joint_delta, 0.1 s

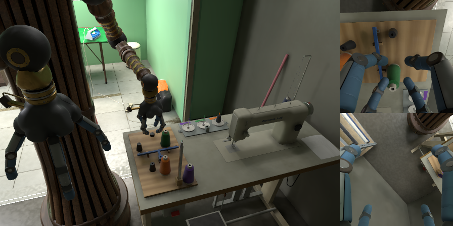R joints 23 85 -83 95 85 -97 -18, 678 -2 553, 0 0 -100, 0 100 0, 195, tips 0 -110 179, 109 0 179, 0 109 179, -109 0 179. L joints -25 -49 34 128 24 -85 32, 217 425 149, 0 1 -100, -83 -56 -1, 59, tips 0 39 179, 39 0 179, 0 -39 179, -39 0 179. Torso joints 660. Base. Camera 1165 37 1010, -71 37 -60, 45 89 3

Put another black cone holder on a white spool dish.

R500500500500499501500500 L510507431498453515540501t500500500i501500499m500500500r500500500 B500500500
